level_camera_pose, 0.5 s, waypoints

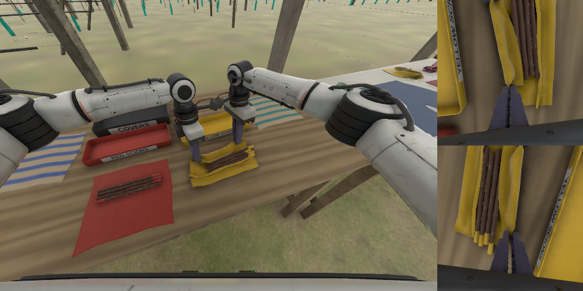R 77 439 414, 5 99 -10, -46 12 88, 6. L -81 437 324, 5 99 -10, 46 -12 -88, 3. Base. Head 0 49. Camera 470, 0 75 66, 100 0 0
R519610353505599490454512588006 L480609331505599490546488412003 B500500500 E500500

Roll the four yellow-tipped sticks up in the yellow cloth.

R518612355506599488454513588007 L478612333506599488546487412006
